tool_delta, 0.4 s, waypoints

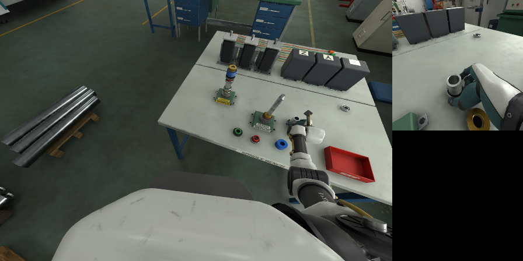R 601 681 455, -20 76 61, 95 -1 32, 30, tips 16 15 125, 15 76 125, 6 45 63, -10 43 56, -22 42 51. Base. Camera 698, 0 86 51, 100 0 0

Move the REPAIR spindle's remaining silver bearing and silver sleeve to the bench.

R499500501500500500519t500488499i500513500m500498507r501497505l500499503 B500500501
